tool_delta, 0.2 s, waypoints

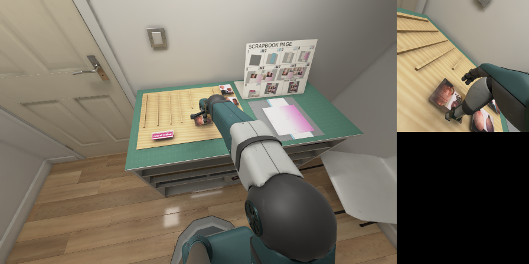R 27 523 477, -2 99 10, -16 -10 98, 83, tips 15 -2 125, 21 95 126, 4 95 126. Base. Head 77 55. Camera 576, 0 82 57, 100 0 0

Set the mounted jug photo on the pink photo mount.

R500497528509500500499t500501500i500500500m500500500 B500500500
